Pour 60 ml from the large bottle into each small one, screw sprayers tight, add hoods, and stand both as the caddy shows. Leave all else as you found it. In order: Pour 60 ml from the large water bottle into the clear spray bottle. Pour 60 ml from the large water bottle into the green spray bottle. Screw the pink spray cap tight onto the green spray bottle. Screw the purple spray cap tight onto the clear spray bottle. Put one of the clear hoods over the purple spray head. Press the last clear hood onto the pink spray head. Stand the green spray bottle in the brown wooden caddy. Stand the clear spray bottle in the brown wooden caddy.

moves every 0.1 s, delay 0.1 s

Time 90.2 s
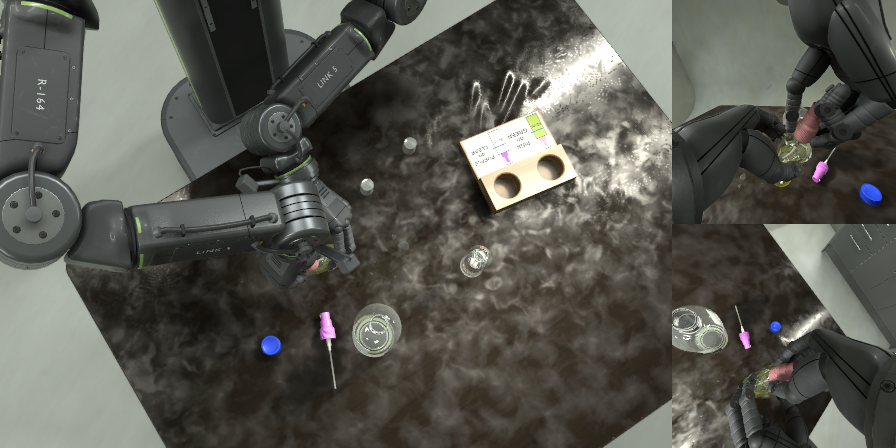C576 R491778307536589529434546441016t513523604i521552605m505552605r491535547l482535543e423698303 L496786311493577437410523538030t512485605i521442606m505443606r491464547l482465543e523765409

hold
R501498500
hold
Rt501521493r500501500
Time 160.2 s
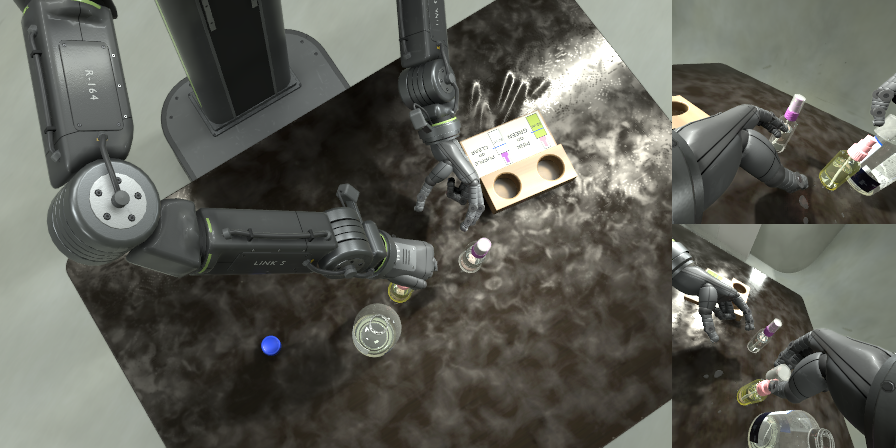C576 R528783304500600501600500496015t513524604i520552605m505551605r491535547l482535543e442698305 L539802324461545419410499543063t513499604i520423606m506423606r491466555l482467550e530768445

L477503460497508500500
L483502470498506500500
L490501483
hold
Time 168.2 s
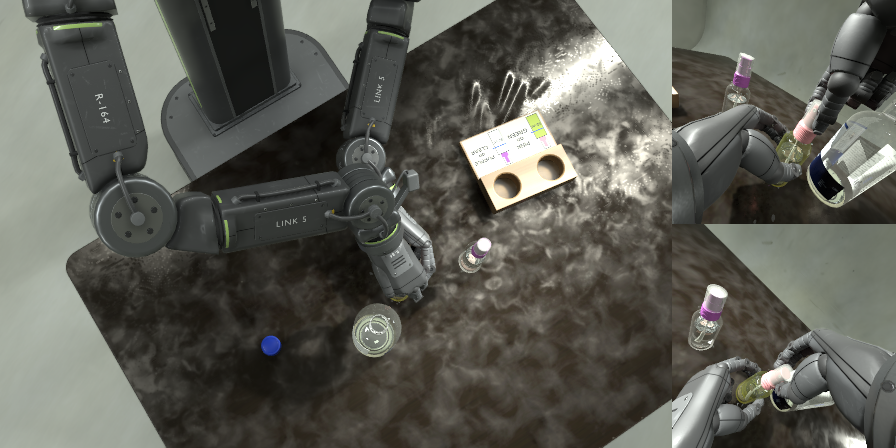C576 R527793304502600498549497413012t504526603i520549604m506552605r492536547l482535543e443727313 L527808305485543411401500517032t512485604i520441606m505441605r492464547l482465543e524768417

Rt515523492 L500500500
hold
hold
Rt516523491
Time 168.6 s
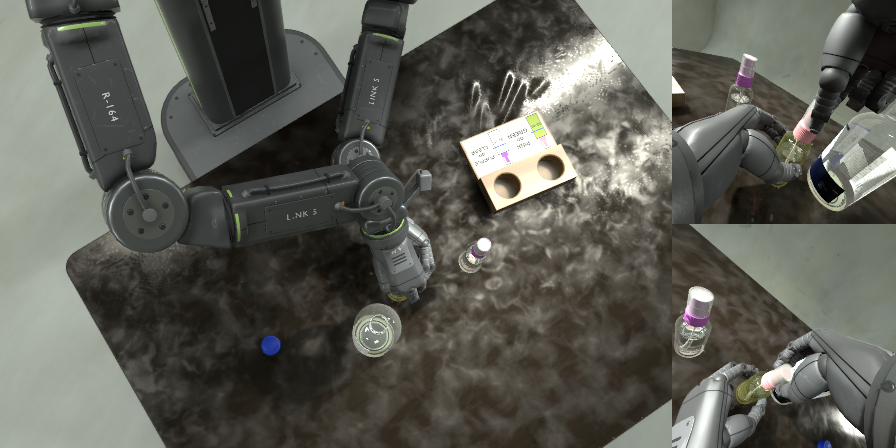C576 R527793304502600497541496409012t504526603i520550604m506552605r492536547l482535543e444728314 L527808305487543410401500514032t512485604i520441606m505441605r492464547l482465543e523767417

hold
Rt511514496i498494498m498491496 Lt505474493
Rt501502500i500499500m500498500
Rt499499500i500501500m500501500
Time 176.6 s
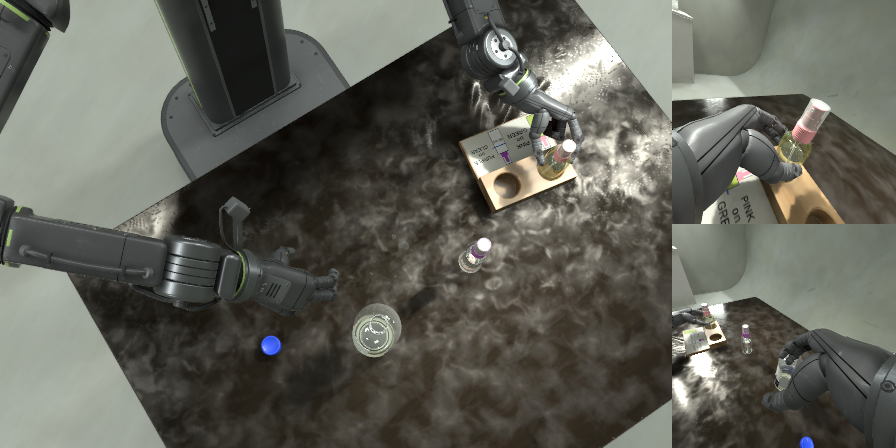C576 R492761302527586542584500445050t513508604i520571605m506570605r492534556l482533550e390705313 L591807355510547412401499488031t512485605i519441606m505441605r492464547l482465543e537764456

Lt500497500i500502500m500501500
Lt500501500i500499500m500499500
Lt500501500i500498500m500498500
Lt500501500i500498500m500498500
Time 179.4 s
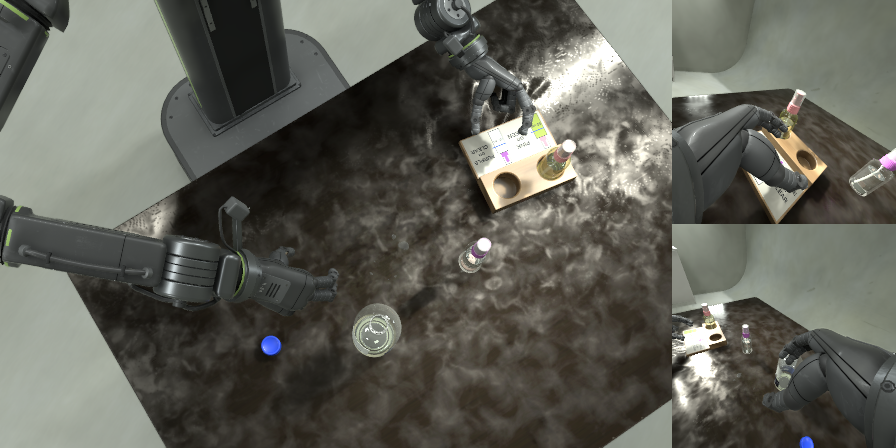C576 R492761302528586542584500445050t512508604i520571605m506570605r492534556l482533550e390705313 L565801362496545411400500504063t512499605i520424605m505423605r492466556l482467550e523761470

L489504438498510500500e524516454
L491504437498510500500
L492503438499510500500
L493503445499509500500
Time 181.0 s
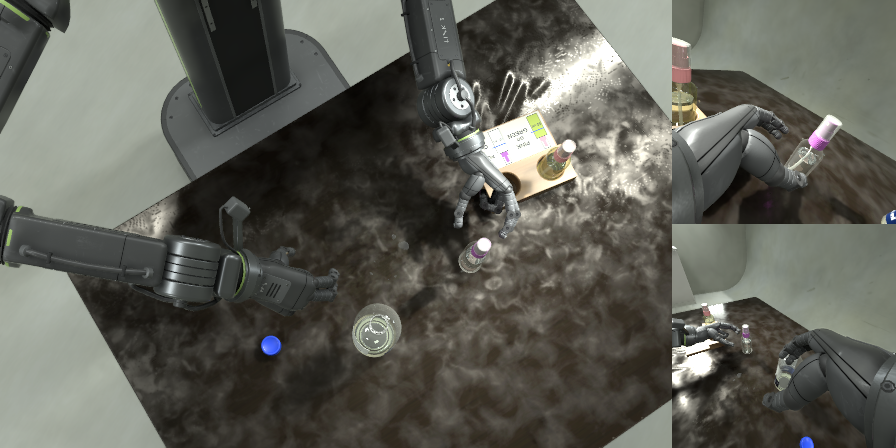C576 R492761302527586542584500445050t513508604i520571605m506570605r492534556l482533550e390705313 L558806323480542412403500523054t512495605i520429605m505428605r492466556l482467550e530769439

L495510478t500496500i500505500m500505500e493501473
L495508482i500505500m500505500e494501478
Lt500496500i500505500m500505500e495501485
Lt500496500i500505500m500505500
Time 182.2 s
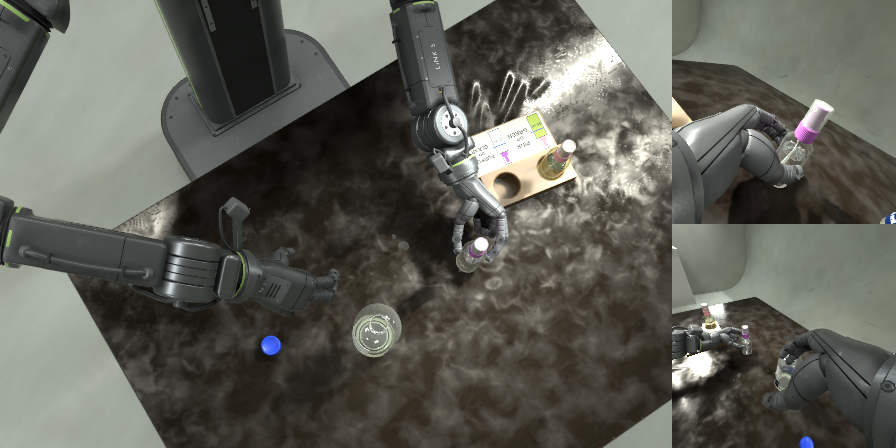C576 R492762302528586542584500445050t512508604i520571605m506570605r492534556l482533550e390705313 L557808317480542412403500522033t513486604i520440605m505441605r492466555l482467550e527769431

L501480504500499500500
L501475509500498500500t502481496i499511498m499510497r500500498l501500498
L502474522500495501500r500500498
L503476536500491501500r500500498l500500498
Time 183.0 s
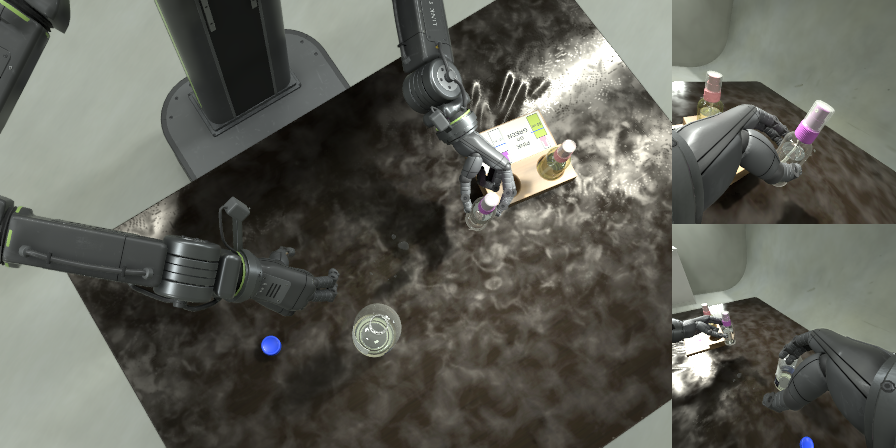C576 R492761302528586542584500445050t513508604i520571605m506570605r492534556l482533550e390705313 L560795336496543410400500504030t512485604i520442606m505442605r492466550l482467545e526768450

L534505538499485499500e487498515
L532508527500487499500r500499499l500499499e492499507
L522507516
hold
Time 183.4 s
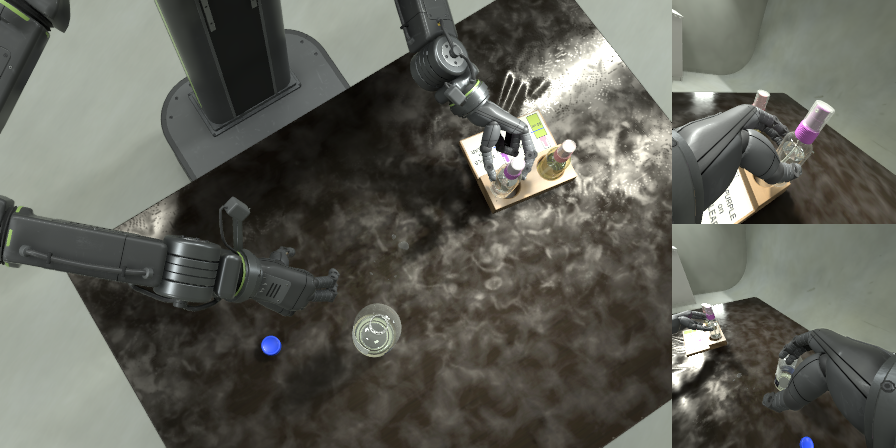C576 R492761302527586542584500445050t513508604i520571605m506570605r492534556l482533550e390705313 L571797346510543410401500489030t512485604i520442606m505442605r492466548l482466544e523767454

hold
Lr499499499l500499499
hold
hold
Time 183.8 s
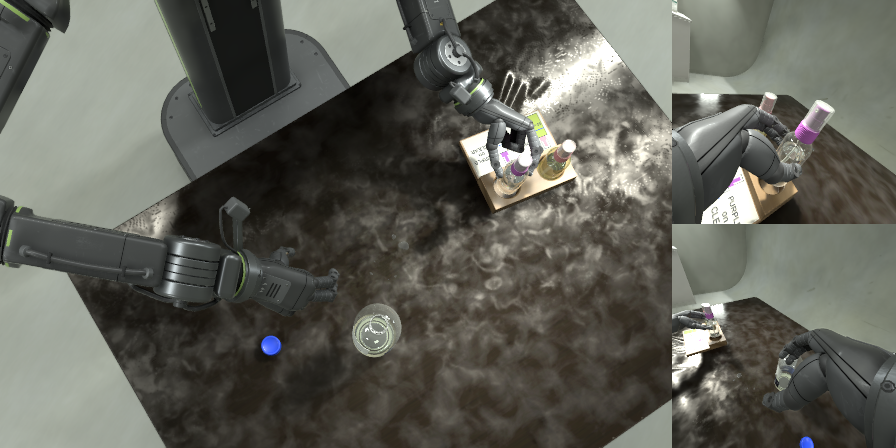C576 R492761302528586542584500445050t513508604i520571605m506570605r492534556l482533550e390705313 L572798347511543410401500488030t512485604i520442606m505442605r492465548l482465543e523767454

L500501502499499500500
L501502502
L501504503499500501500
L502505503499500501500
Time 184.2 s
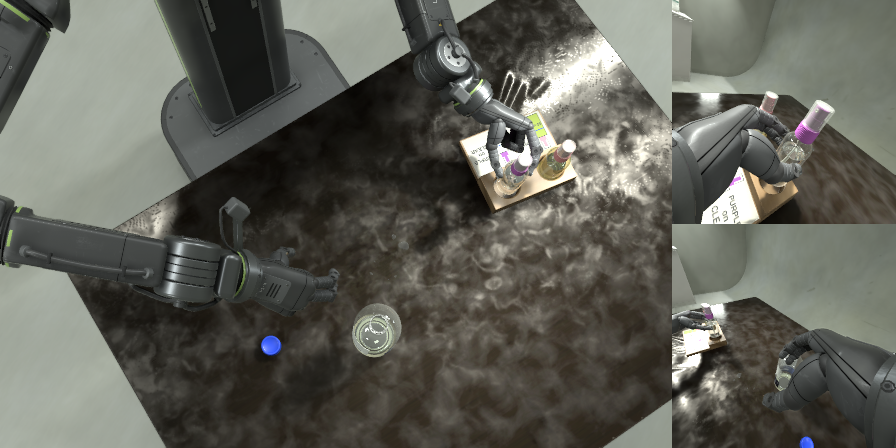C576 R492761302527586542584500445050t513508604i520571605m506570605r492534556l482533550e390705313 L572798347511542410401500488030t512485604i520442606m505442605r491465547l482465543e522768454

L502506503
L501507502499500501500
L501507502
L500507501
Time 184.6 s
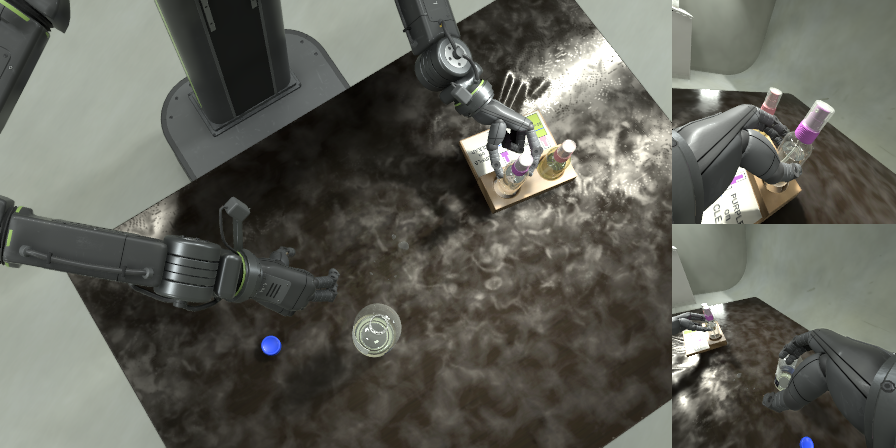C576 R492761302527586542584500445050t512508604i520571605m506570605r492534556l482533550e390705313 L572801348511541410401499488030t512485604i520442606m505442605r491465547l482465543e521768454

L500507501
L500508501
L500508501
L500509501
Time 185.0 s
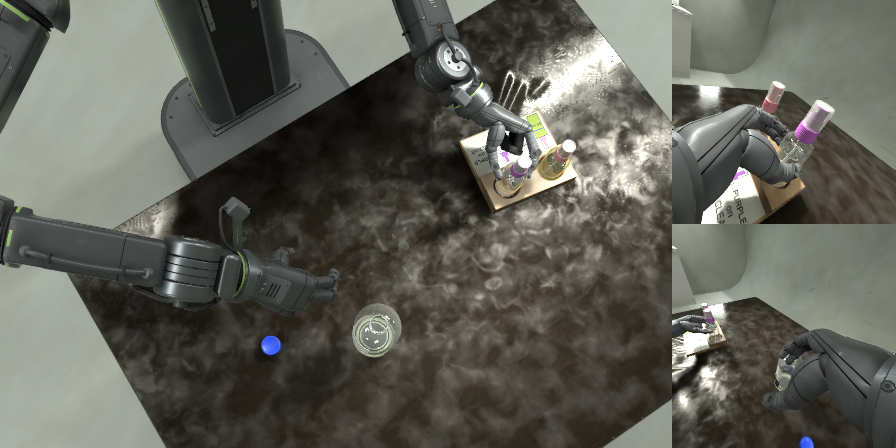C576 R492761302527586542584500445050t513508604i520571605m506570605r492534556l482533550e390705313 L572804348511541409401499488030t512485604i520442606m505442605r491465547l482465543e520768453

L500509501
L500509502
L500507501
L500505501
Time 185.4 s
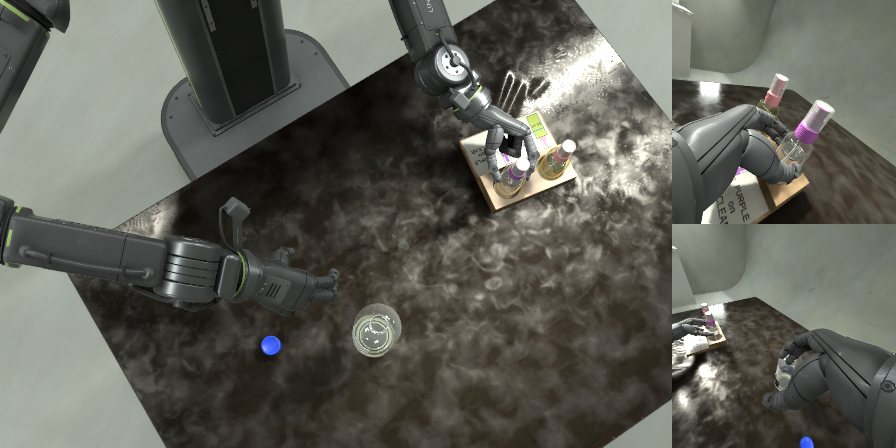C576 R492761302527586542584500445050t513508604i520571605m506570605r492534556l482533550e390705313 L573807348511541410401499488030t512485604i520442606m505442605r491465547l482465543e519768451

L500503501
hold
hold
hold
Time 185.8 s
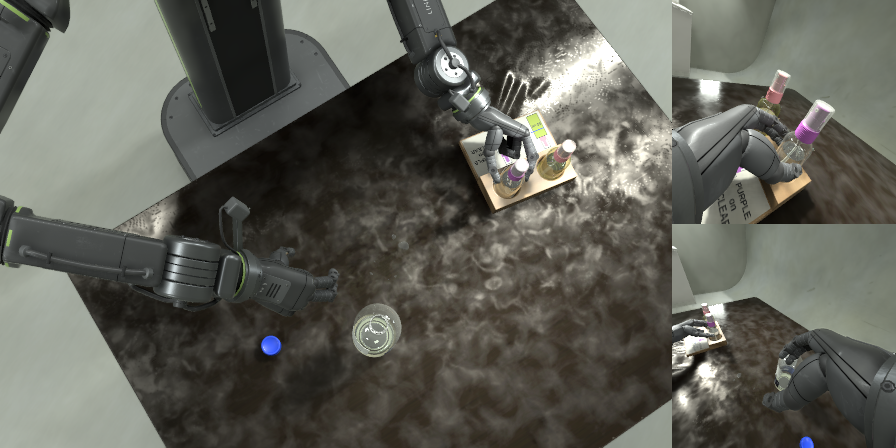C576 R492761302528586542584500445050t513508604i520571605m506570605r492534556l482533550e390705313 L572807348511541410401499488030t512485604i520442606m505442605r491465547l482465543e518768451

hold
hold
hold
hold
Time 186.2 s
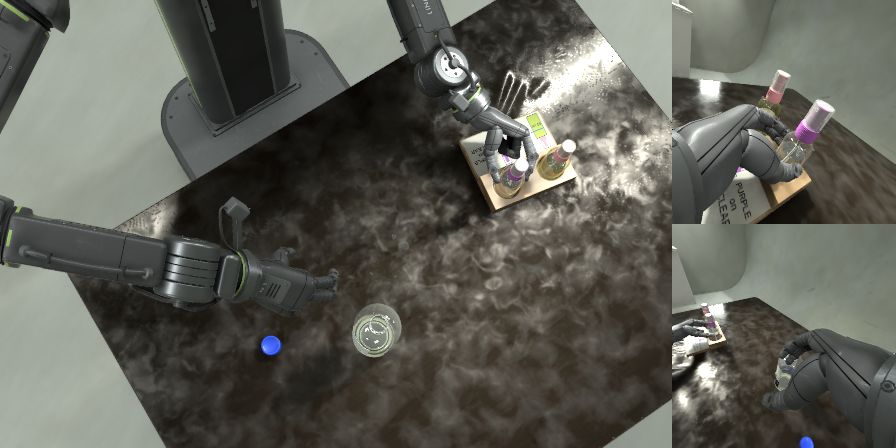C576 R492761302528586542584500445050t513508604i520571605m506570605r492534556l482533550e390705313 L572807348511541410401499488030t512485604i520442606m505442605r491465547l482465543e518768451

hold
hold
hold
hold
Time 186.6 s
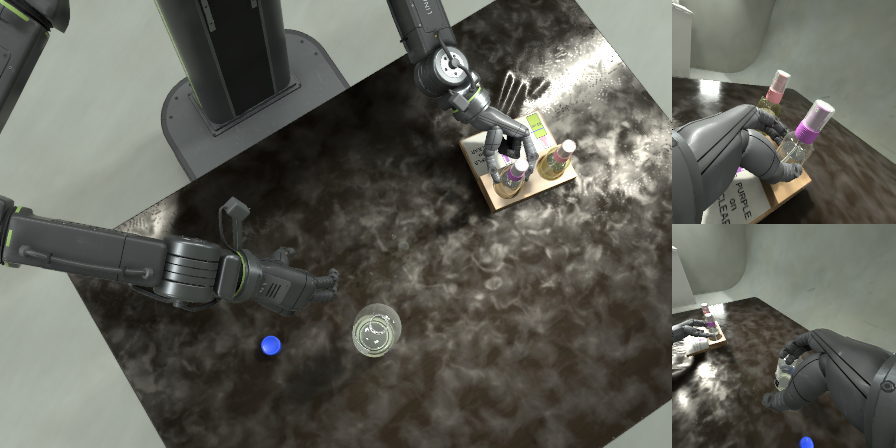C576 R492761302528586542584500445050t513508604i520571605m506570605r492534556l482533550e390705313 L572807348511541410401499488030t513485604i520442606m505442605r491465547l482465543e518768451

hold
hold
Lt501489498i499506498m500505498
Lt500498500i500501500m500501500
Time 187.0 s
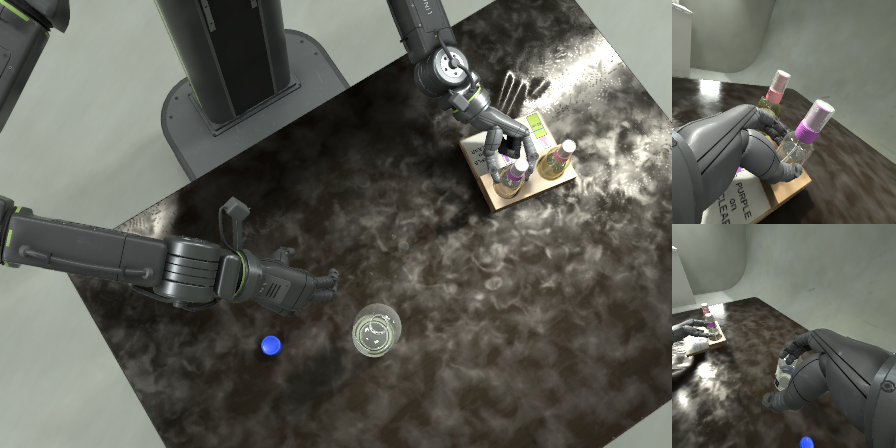C576 R492761302528586542584500445050t513508604i520571605m506570605r492534556l482533550e390705313 L572807348511541410401499488031t513485604i520442606m505442605r491465547l482465543e518768451

Lt500501500i500499500m500499500
Lt500501500i500498500m500498500
Lt500501500i500498500m500498500
Lt500502500i500498500m500498500
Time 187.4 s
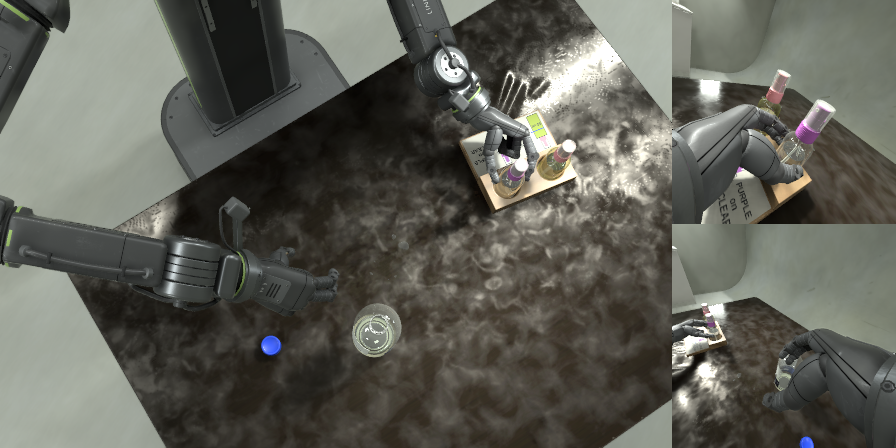C576 R492761302528586542584500445050t512508604i520571605m506570605r492534556l482533550e390705313 L572807348511541410401499488036t513487605i520439606m506440605r491465547l482465543e518768451

Lt500507500i500491500m500492500r500500501l500500501
Lt500511500i500488500m500488500r500501503l500501503
Lt500507500l501502504
Lt500502500r500501506l501502504
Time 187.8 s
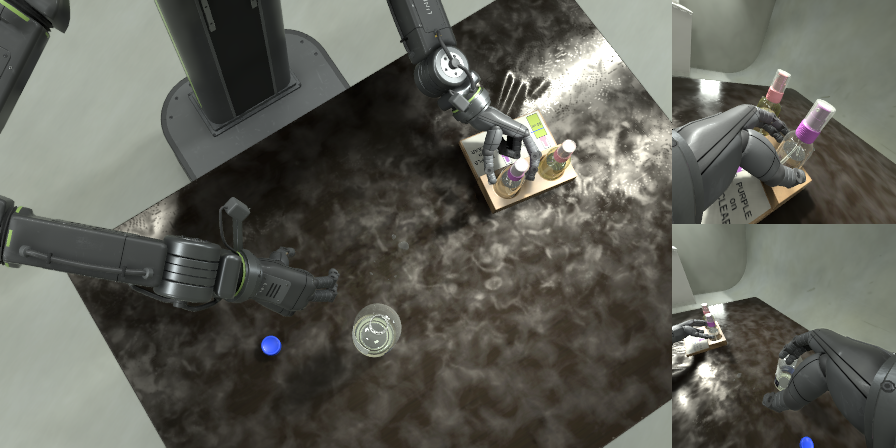C576 R492761302528586542584500445050t513508604i520571605m506570605r492534556l482533550e390705313 L572807348511541410401499488056t513496605i521428606m506428605r491466550l482467546e518768451

Ll500500503
Ll500500503
Lt500499500i499500500r500500502
hold
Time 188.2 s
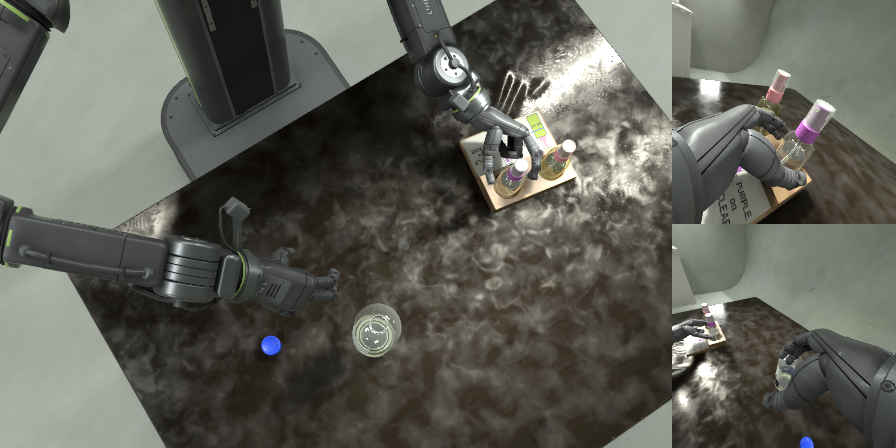C576 R492761302528586542584500445050t513508604i520571605m506570605r492534556l482533550e390705313 L572807348511541410401499488055t513495605i520427606m506427605r491466554l482467549e518768451

Lr500500501
Ll500500501
L500499503
L499497508
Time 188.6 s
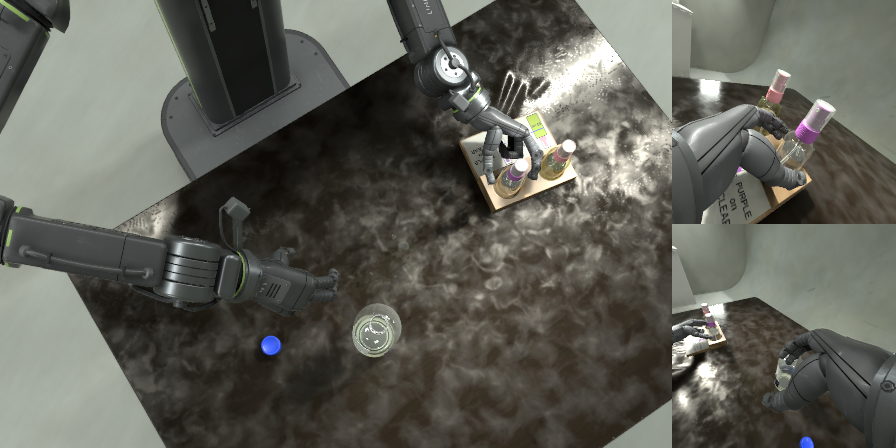C576 R492761302528586542584500445050t513508604i520571605m506570605r492534556l482533550e390705313 L572807348511541410401499488055t513495605i520427606m506427605r492466555l482467550e518768451

L498493516e501496517
L497488527e501493528
L496482537e500488538
L495475545e499483547
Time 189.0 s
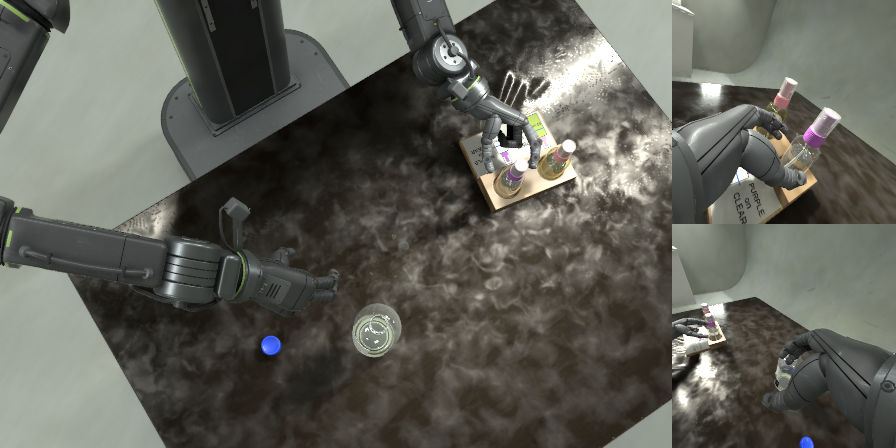C576 R492762302528586542584500445050t512508604i520571605m506570605r492534556l482533550e390705313 L572804355511542410401499488055t513495605i520427606m506427605r492466555l482467550e519766459

L494470549e498478551
L494468549e498475551
L494470545
L495475536e488479533
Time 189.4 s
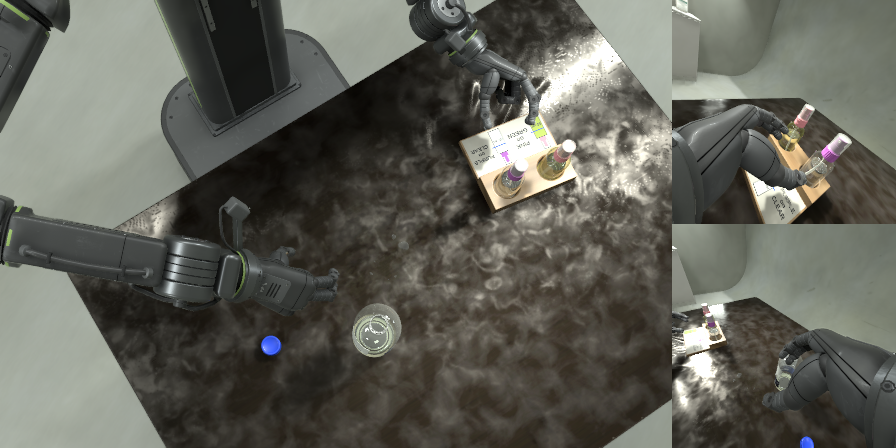C576 R492761303528586542584500445050t512508604i520571605m506570605r492534556l482533550e390705313 L570793373510542410401498488055t513495605i520427606m506427605r492466555l482467550e518759476

L497482526e484486521
L498490515e486493510
Le492497503
hold
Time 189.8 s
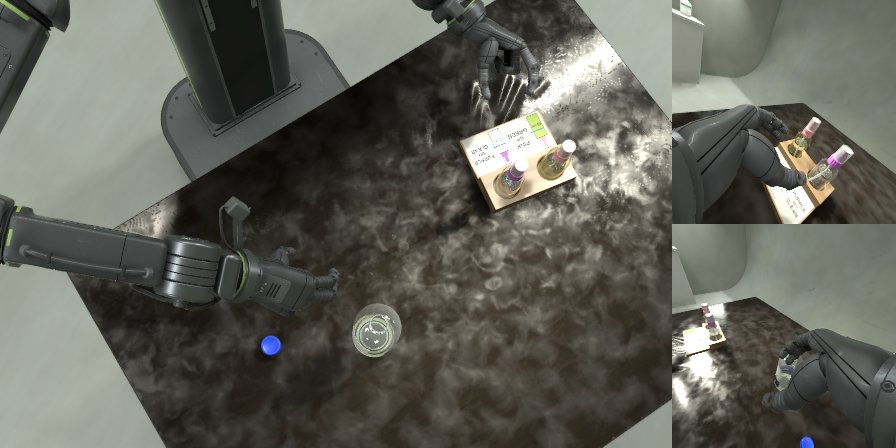C576 R492761302527586542584500445050t512508604i520571605m506570605r492534556l482533550e390705313 L569790378510542410401499488055t513495605i520427606m506427605r492466555l482467550e514755482

L500499501
hold
hold
hold
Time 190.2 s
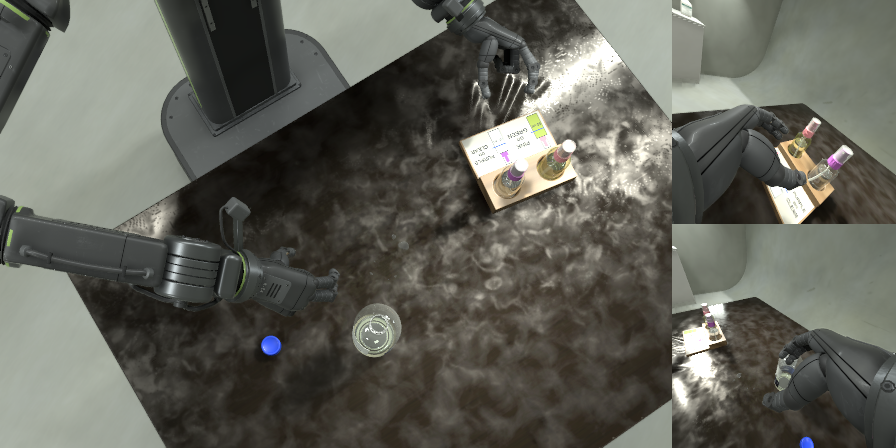C576 R492761302527586542584500445050t513508604i520571605m506570605r492534556l482533550e390705313 L569790378511541410401499488055t513495605i520427606m506427605r492466555l482467550e514755481

hold
hold
hold
hold
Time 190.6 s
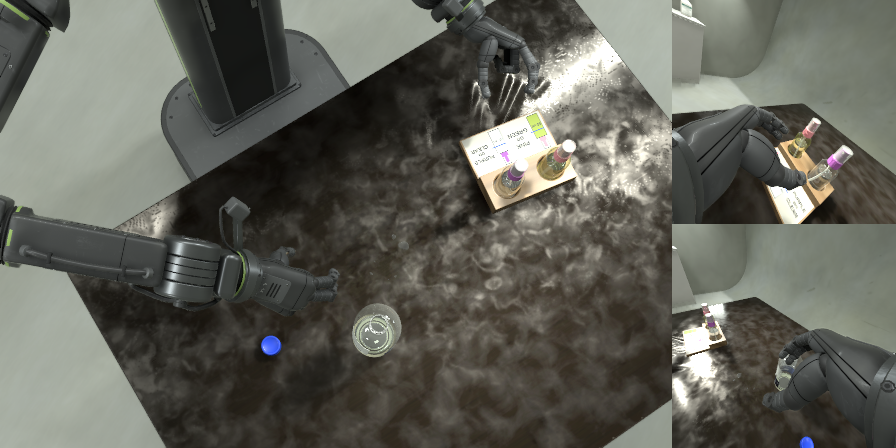C576 R492761302527586542584500445050t513508604i520571605m506570605r492534556l482533550e390705313 L569790378511541410401499488055t513495605i520427606m506427605r492466555l482467550e514755481

hold
hold
hold
hold
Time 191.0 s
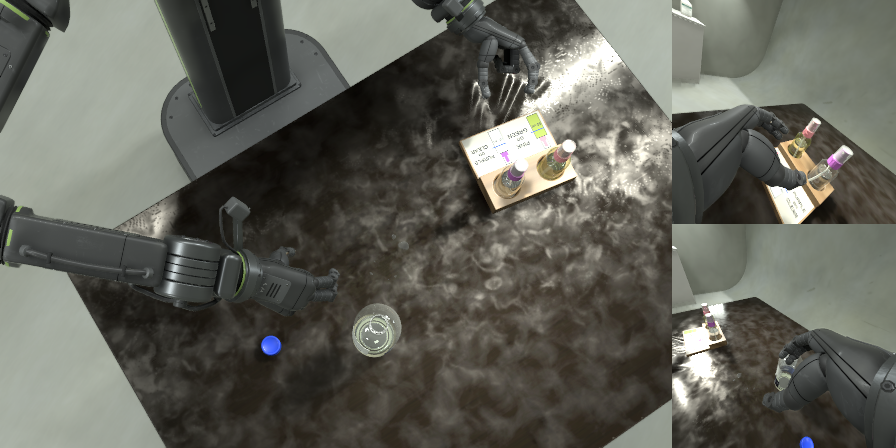C576 R492761302527586542584500445050t513508604i520571605m506570605r492534556l482533550e390705313 L569790378511541410401499488055t513495605i520427606m506427605r492466555l482467550e514755481

hold
hold
hold
hold
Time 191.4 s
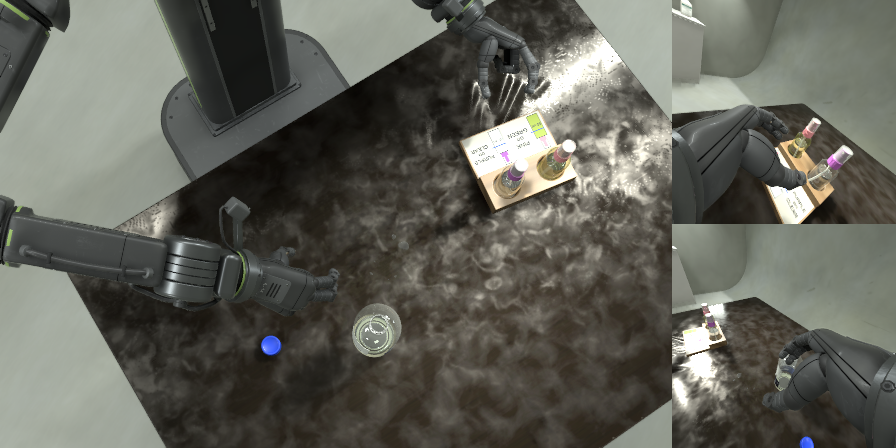C576 R492761302527586542584500445050t513508604i520571605m506570605r492534556l482533550e390705313 L569790378511541410401499488055t513495605i520427606m506427605r492466555l482467550e514755481

done
